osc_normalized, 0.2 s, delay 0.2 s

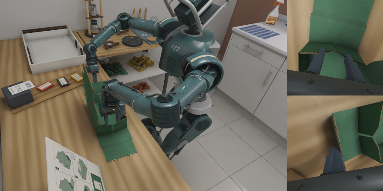R 493 -157 877, -9 39 -92, -19 90 40, 0. L 422 187 901, 2 -1 -100, 98 20 2, 44. Base. Camera 453 849 1614, -20 -75 -64, -98 19 7

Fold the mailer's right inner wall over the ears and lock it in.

[-0.006, 0.022, -0.052, -0.037, -0.007, -0.002, 1.00, 0.000, 0.000, 0.000, 0.000, 0.000, 0.000, 0.21, 0.000, 0.000, 0.000]
